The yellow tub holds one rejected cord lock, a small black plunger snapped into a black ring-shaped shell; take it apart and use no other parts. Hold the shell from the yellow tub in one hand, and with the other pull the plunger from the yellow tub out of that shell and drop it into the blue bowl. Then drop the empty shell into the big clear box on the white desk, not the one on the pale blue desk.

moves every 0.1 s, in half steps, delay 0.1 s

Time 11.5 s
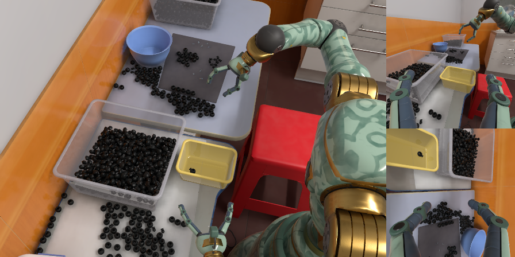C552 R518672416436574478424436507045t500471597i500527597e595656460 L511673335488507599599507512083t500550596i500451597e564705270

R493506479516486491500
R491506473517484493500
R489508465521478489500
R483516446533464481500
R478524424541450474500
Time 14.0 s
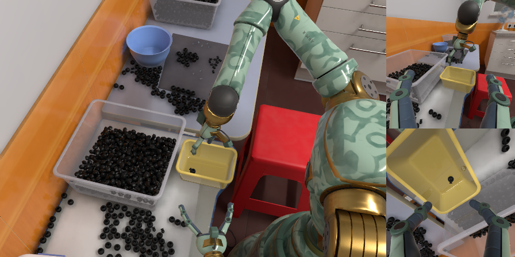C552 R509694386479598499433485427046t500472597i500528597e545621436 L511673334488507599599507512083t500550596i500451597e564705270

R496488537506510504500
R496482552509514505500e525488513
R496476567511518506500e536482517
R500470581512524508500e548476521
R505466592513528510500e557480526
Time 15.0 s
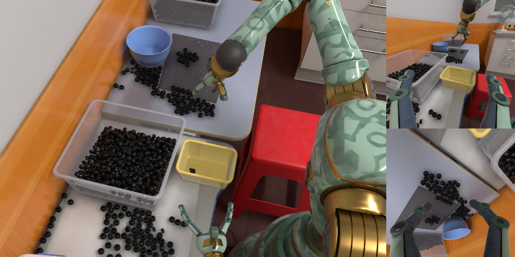C552 R511680424473593524411485457046t500472597i500528597e570615448 L511673334488507599599507512083t500550596i500451597e564705270

R552486580494536507500e583532530
R554498564490534507500e576546526
R549510548485530504500
R542520528479524502500
R532528508477516501500e539574520
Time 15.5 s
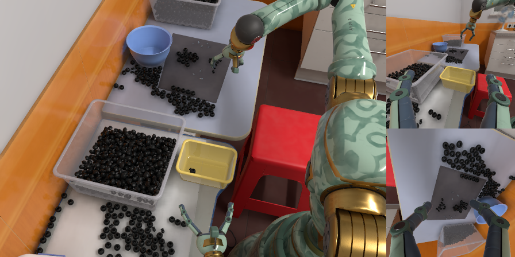C552 R523678443475593526403478486046t500472597i500528597e592626456 L511673335488507599599507512083t500550596i500451597e564705270

R521534489477510501500e521584517
R508534473478502499500e500590515
R496532456478494499500e481584511
R486526443480486498500e466580508
R478518433484480498500e451572503
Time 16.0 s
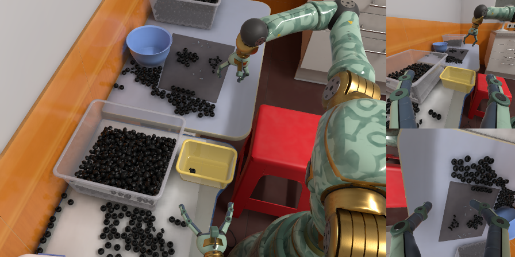C552 R528687440477597505403477499046t500472597i500528597e596647460 L511673335488507599599507512083t500550596i500451597e564705270

R472510429489474500500e438556498
R473504427493472499500e432544494
R473496427499470498500e427530492
R474490430504470500500e425520489
R479486437507472501500e428506485
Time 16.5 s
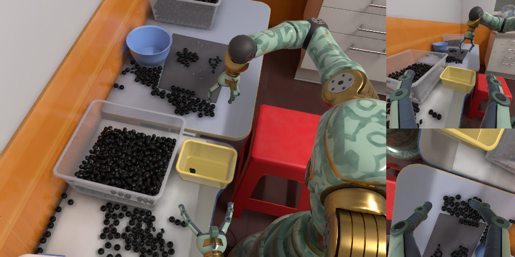C552 R521690421479597491405478479046t500472597i500528597e580661459 L511673335488507599599507512083t500550596i500451597e564705270

R484484444509472501500e435498485
R488484451513474501500e438490483
R489484459513478501500e445484483
R492484466513480501500e454482485
R495486474512484502500e464484487
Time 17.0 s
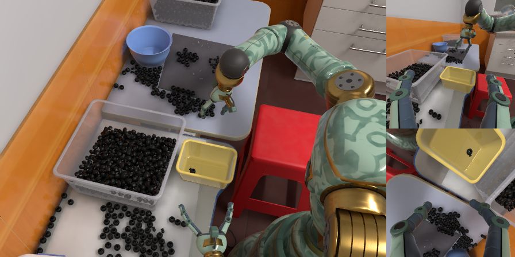C552 R516686407481598496413481454046t500472597i500528597e563660455 L511673334488507599599507512083t500550596i500451597e564705270

R498488479510488502500e471486488
R499492487509492501500e479490492
R499494494505494502500e489494494
R501496497503498501500
hold
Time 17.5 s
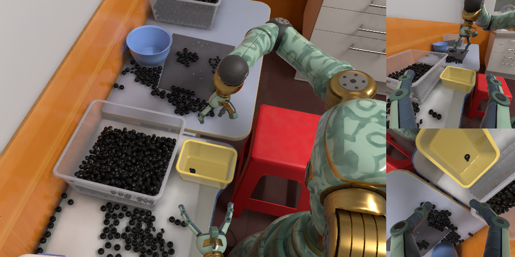C552 R515684402479598502419484444046t500472597i500528597e557657453 L511673334488507599599507512083t500550596i500451597e564705270

R502500499
hold
hold
R502498499
hold
R501498497
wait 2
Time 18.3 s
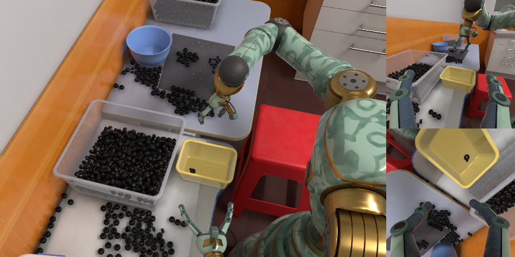C552 R515684402480598503419485444046t500472597i500528597e556657452 L511673334488507599599507512083t500550596i500451597e564705270

hold
R496514480502492495500
R486532458504484489500
R477548442506480484500
R475558437507478482500e435510450
R479566450504482485500e451510456
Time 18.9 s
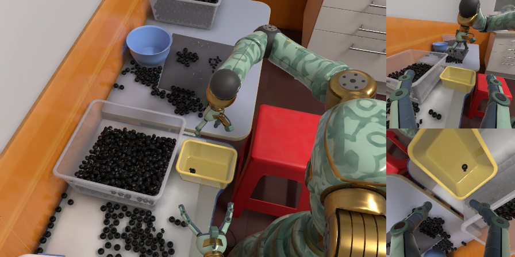C552 R512690394486599504424492436046t500472597i500528597e548660446 L511673334488507599599507512083t500550596i500451597e564705270

R485570470503488492500
R490570487
R494568496
R496564500500500500500
R498556501
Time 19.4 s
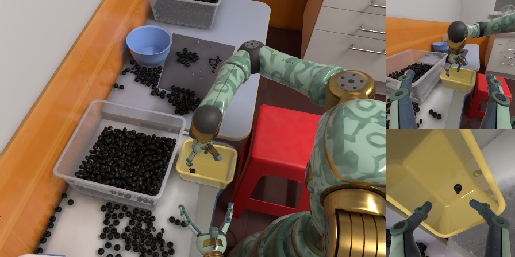C552 R507709387493600506430499429046t500472597i500528597e541666439 L511673334488507599599507512083t500550596i500451597e564705270

R499544503
R501530502
R502516499
hold
hold
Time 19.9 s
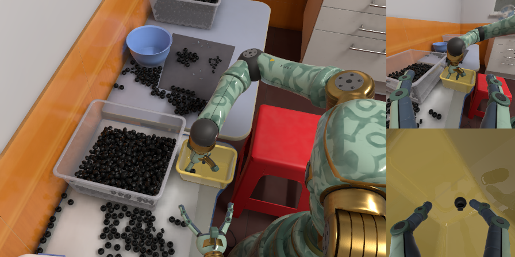C552 R507720387493600506430500429046t500472597i500528597e542671438 L511673334488507599599507512083t500550596i500451597e564705270

hold
R501500502
R501502502t500505500i500495500
Rt500510499i500485498
Rt500504500i500496500
Rt500513497i500482495
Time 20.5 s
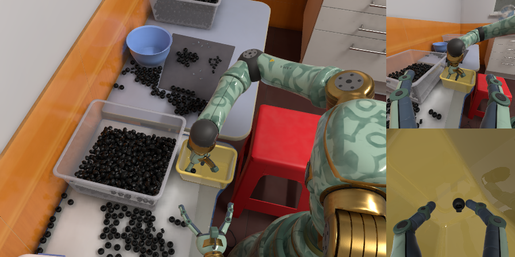C552 R507720387493600506430499429031t500478596i500520596e542671438 L511673334488507599599507512083t500550596i500451597e564705270

Rt500498500i500504500
Ri500505501
Rt500493501
hold
Rt500501500i500499500
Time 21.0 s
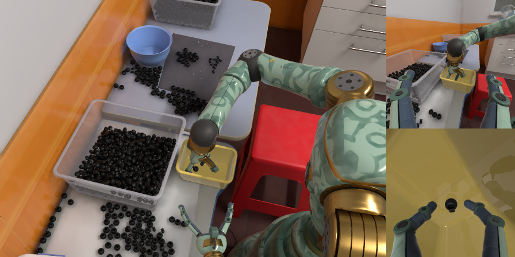C552 R507720387493600506430499429035t500477596i500522597e542671438 L511673334488507599599507512083t500550596i500451597e564705270

Rt500508498i500488497
Rt500503500i500497500
R502500499t500509498i500486496
Rt500502501i500500501
Rt500505499i500492498
R500498500t500499501i500504502
